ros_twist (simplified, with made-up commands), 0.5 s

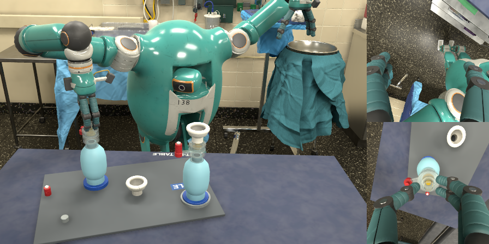R 387 -445 211, 0 2 -100, 100 5 0, 28, tips 0 -23 145, 12 22 147, -12 22 146. L 256 357 360, 0 -1 -100, 0 -100 1, 126, tips 0 75 145, 12 -74 147, -12 -74 147. Base. Camera 1297 -594 647, -81 39 -44, 43 91 1

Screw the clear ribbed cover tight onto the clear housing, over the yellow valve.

right_twist: {linear: {x: 0.001, y: -0.001, z: -0.003}, angular: {x: 0.00, y: 0.00, z: 0.01}}
right_gripper: {position: 0.019}
right_thumb: {thumb_x: 0.000, thumb_y: 0.007, thumb_z: 0.000}
right_index: {index_x: 0.000, index_y: -0.010, index_z: 0.000}
right_middle: {middle_x: 0.000, middle_y: -0.007, middle_z: 0.000}
left_twist: {linear: {x: 0.000, y: 0.000, z: 0.000}, angular: {x: 0.00, y: 0.00, z: 0.00}}
left_gripper: {position: 0.126}
left_thumb: {thumb_x: 0.000, thumb_y: 0.000, thumb_z: 0.000}
left_index: {index_x: 0.000, index_y: 0.000, index_z: 0.000}
left_middle: {middle_x: 0.000, middle_y: 0.000, middle_z: 0.000}
cmd_vel: {linear: {x: 0.000, y: 0.000}, angular: {z: 0.000}}
